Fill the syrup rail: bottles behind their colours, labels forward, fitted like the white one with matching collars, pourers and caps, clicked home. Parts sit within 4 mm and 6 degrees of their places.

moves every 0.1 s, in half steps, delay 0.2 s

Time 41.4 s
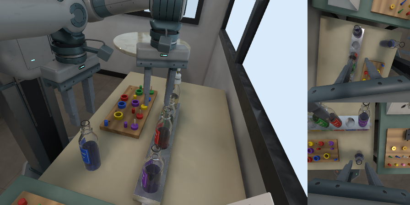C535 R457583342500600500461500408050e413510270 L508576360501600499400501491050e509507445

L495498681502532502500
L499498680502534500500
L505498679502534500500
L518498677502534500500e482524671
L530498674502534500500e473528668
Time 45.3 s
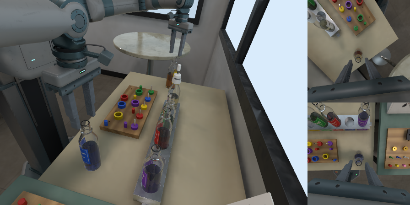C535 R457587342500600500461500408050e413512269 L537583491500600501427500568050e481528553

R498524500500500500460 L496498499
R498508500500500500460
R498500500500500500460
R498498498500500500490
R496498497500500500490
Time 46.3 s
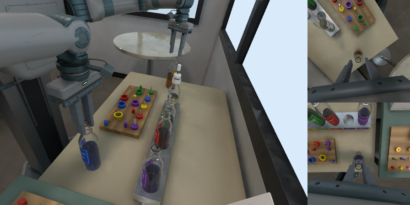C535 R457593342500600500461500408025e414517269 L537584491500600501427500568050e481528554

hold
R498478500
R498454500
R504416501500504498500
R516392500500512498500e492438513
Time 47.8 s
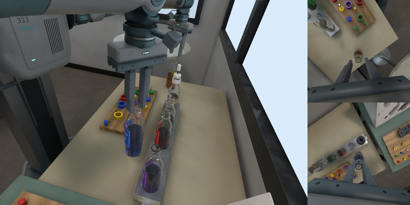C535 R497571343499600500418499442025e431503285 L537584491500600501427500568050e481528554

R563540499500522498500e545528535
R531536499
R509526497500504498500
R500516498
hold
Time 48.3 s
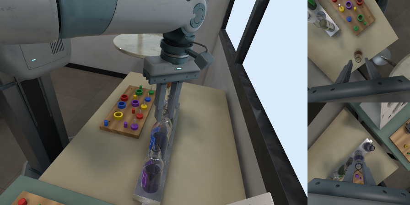C535 R513579343500600500408500460025e443507294 L537584491500600501427500568050e481528554

hold
hold
hold
hold
R496506499 L498518498
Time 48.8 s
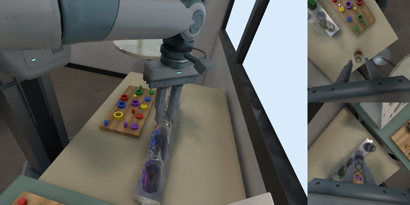C535 R514581343500600500408500460025e443508295 L537584491500600501427500568050e481528554

R498518500 L499538496
R498538500 L499552496
R498550500 L498552498e502508498
R498552500 L498538498
R496544499 L498522500498500500460
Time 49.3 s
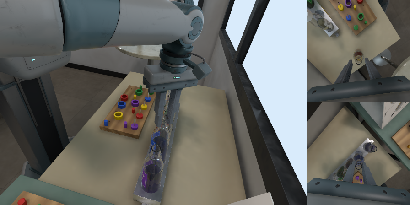C535 R514584343500600500408500460025e444510294 L537589490500600501427499568050e481530554

R496528499 L496508499498500500460
R496516499500500500525 L496500499500500500470
L496498499500500500500
R498500500
hold
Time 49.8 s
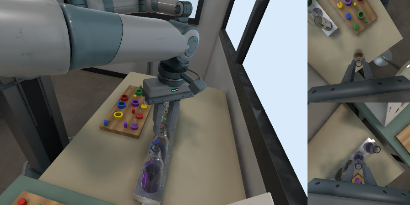C535 R514592343500600500408500460045e445515294 L537593490500600500427500568026e480530554

R496498497
hold
hold
hold
hold
R496478499 L498478500
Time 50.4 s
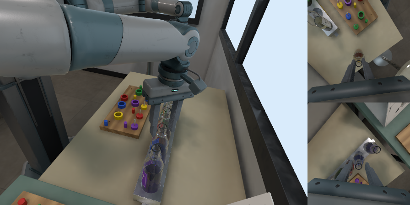C535 R514592343500600500408500460050e445515294 L537593490500600500427500568026e480530554

R496458501 L496452497500498500500
R491436507500496500500 L493408493500484500500
R483432518500492500500 L485376481500464498500
R461454547500482500500e500468512 L464368454500440498500
R440484576500474500500 L444386429500420498500
R422518599500462500500 L425420406500406500500e530454462
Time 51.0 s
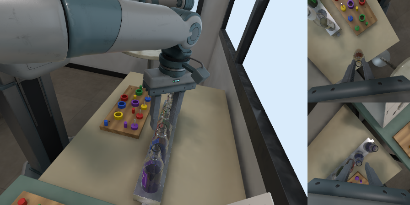C535 R513585344500600500409500458050e444511294 L537583490499600500422499563026e481528553

R412542612500454500503 L417452394500400500500
R409556618500448500500 L414476390500396500500
R407564621502444500500 L414488390500396500500
R407566619502444500500e542530543 L417494390500394500500
R407568621502442500500e547532552 L421496391500394500500
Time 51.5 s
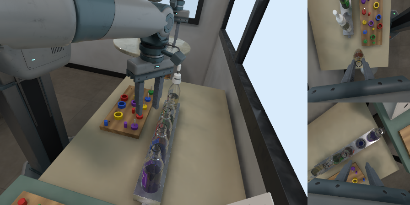C535 R500587362500600499422500438053e446509297 L525568473500600500400500508026e487520547

R407570619502442500500e551534562 L430496386500394500500e548456422
R407574617502444502500 L439494384500394500500e550454412
R410578614502446502500 L452494379500394500500e549448402
R415584606502450500500 L462494377500394500500e549450392
R430584589502460500500 L472496374500396500500e546450386
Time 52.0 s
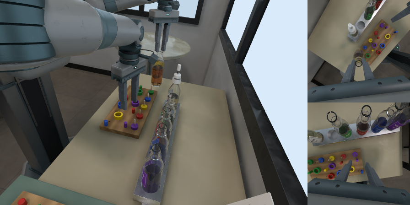C535 R482601385500600500451500413053e454515307 L511568452500600500419500441026e495512534

R448580565500470500500 L479494371500396500500e540450381
R468566540500482500500 L486494368498396500500
R481550519 L498494368500394500500
R491532507 L527494377500394498500
R496518501 L559496390500394498500
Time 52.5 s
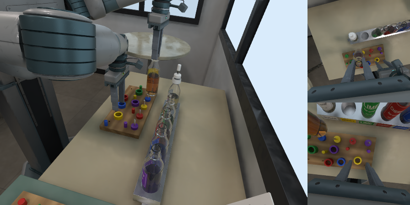C535 R470617401500600499475499403053e463525321 L506568428499600500477500403026e504502512

L594504413498396498500e515490411
L615518438498402498500e515504429
L603540463498416498500e516518450
L576556479500436498500e516528464
L542556490500458498500e513530478
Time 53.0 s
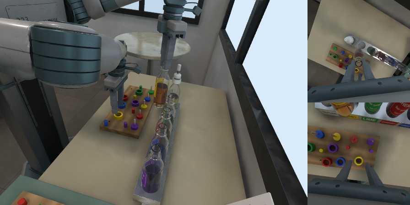C535 R469621402500600500477500403053e464528322 L518569407499600500545500411026e508498492

L519544497e510524487
L506530499e507518493
L500516500
hold
hold
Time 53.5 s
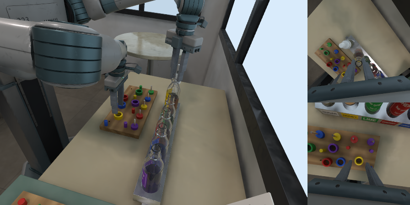C535 R469621402500600500477500403053e464528322 L528579405500600500569500428026e511502488

hold
hold
R498522498 L496504501
R501546496 L496516501500502500500
R501564496 L496536501
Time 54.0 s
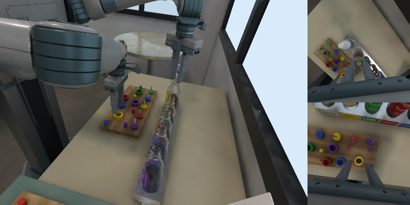C535 R469621402500600500477500403053e464528322 L529580405500600500569500428026e511503488

R500564498 L496550499
R498548500 L496552499
R498526500500500498460 L496544499
R496510499500500498460 L496526499
R496500499500500500460 L496514499500500500524
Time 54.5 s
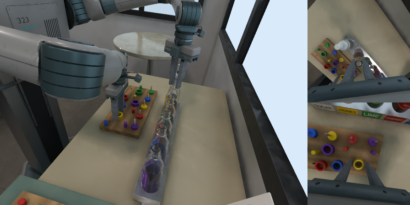C535 R470632402500600500477500403053e465536323 L528588405500600500569500427026e512507488

hold
L496498499
hold
hold
hold
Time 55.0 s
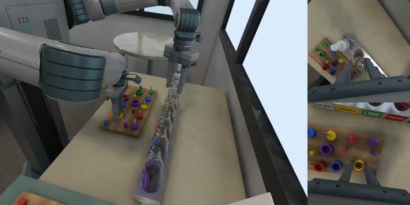C535 R469633402500600500477500403040e465537323 L528592405500600500569500427050e513509488

L498498500
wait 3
R504480499 L498474500500502500500
R516458500 L497446504500506500500e492472501
R544424501 L497406518500520500500
R572400503 L498376538500538500500
R596384504 L499370575500554500500
R612378507 L502384609500564500500
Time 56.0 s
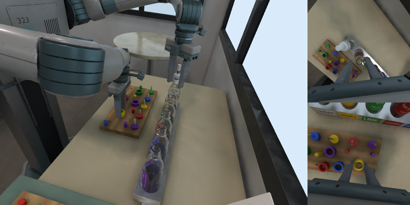C535 R473626402500600500477500403040e465534323 L528583406500600500564500423050e512506489

R620378508 L503414642500570500500e463490624
R626380507 L504444662502574500500e459510637
R626382507 L504468673502576500500e452524644
R627382505 L504484677502574500500
R627384505 L504494677502570500500
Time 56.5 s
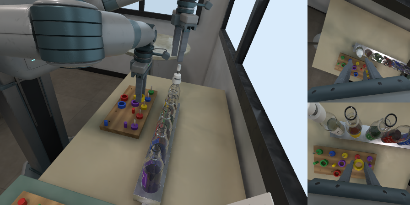C535 R496603404499600500477499403040e465521326 L529565430500600499526499403050e505501509

R627388505 L503500670502564500500
R615406503 L501506644502550500500
R597430503 L500510609502534500500
R567466498 L498508564502520500500
R541496496 L499504532
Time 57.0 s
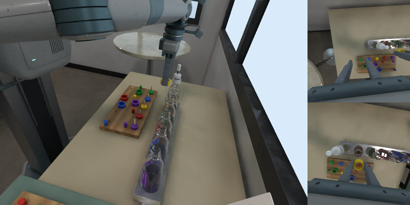C535 R521582406499600500477500403040e467513338 L530564462500600499483499401050e493510536

R519510493
R509514495500500498500
hold
hold
L496498499
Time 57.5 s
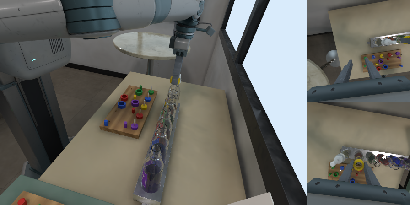C535 R528581405500600500477500403040e468514344 L530565468499600500477500403050e489513541

hold
hold
hold
hold
hold
hold
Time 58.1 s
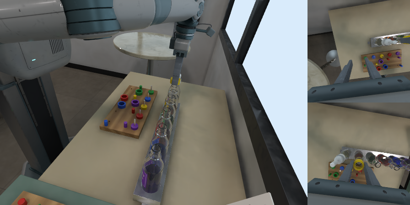C535 R528582405500600500477500403040e468514345 L530565468499600500477500403050e489513541

hold
R498504498
R499510496
R499516496
R498520498
R498520498
R496518497
hold
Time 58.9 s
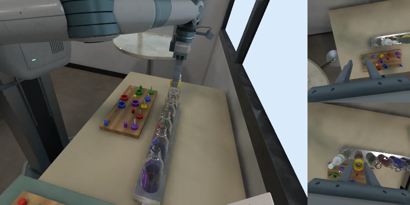C535 R529585405500600500477500403040e469515344 L530565468499600500477500403050e489513541

hold
hold
hold
R498512500
R498524500
R496532499
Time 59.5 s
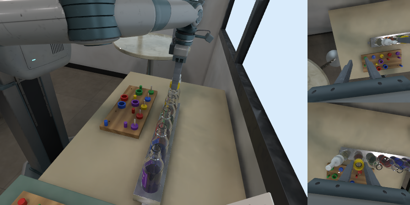C535 R529587405500600500477500403040e469517344 L530565468499600500477500403050e489513541

R496528499
R496518499
R496508499500500498515
R496500499
R498496500e501498506
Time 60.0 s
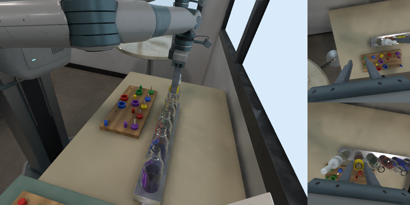C535 R529592405500600500477500403040e469520344 L530565468499600500477500403050e489513541

R498476498500500500500e499486508
R496458499e497474510
R483446504500502500500
R466448509500506500500
R435474518500512500500
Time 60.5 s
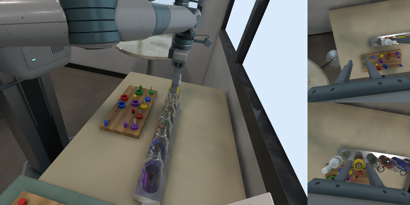C535 R529590405500600500477500403055e469518344 L530565468499600500477500403050e489513541

R402504530500520500500
R379536538500526500500
R366554540500532500500
R360566544502536502500
R358574543502538502500
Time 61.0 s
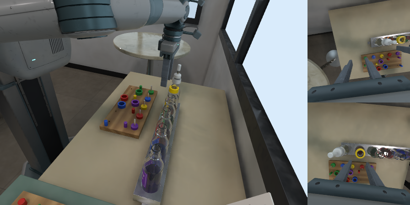C535 R516586409501600499468500405055e467512339 L530565468499600500477500403050e489513541

R358578543502538502500
R360582544502538502500e508518515
R362586542502536502500e511522524
R370588541500534500500e514528530
R392586532500528502500
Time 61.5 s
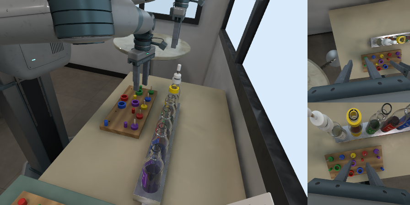C535 R490601417501600500446500416055e467515337 L530565468499600500477500403050e489513541

R417578524500520502500
R449562515502512502500
R473548506
R488530502
R494520499
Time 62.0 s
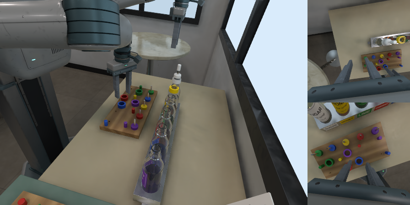C535 R471617423500600499432500427055e469521344 L530565468499600500477500403050e490513541

hold
hold
hold
hold
R498522498
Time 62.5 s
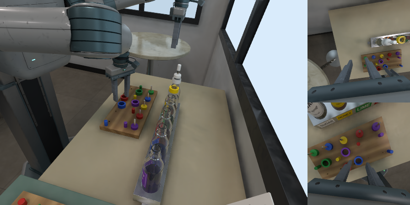C535 R469621424499600500431500427055e470524344 L530565468499600500477500403050e490513541

R500546498
R500564498
R498564500
R498548500
R498528500500500498460
R498510500500500498460
